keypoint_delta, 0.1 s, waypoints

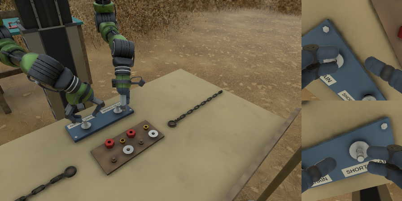R -231 479 512, 4 100 1, -91 4 -41, 37, tips 0 -28 129, 12 26 131, -12 26 131. L -96 483 589, 0 100 -3, 6 -3 -100, 32, tips 0 25 129, 12 -24 130, -12 -24 130. Base. Camera 1411, 2 60 80, 100 -3 0

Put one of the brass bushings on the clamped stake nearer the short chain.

R538504484484501510508500490t500503499i500498500m500498500 L566513452501500503500501494t500498500i500502500m500503500 B500500500
